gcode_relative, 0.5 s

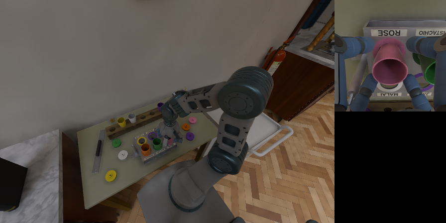R 328 -62 94, 6 2 -100, 71 70 5, 67, tips 0 -43 158, 43 0 158, 0 43 158, -40 0 157. Base. Camera 8 126 752, 57 -32 -76, -49 -87 0

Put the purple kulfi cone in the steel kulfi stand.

G91 G1 X14.5 Y-4.6 Z40.3 A0.0 B0.0 C0.0 S67.9
M100 (ring) -2.9 0.0 -0.5
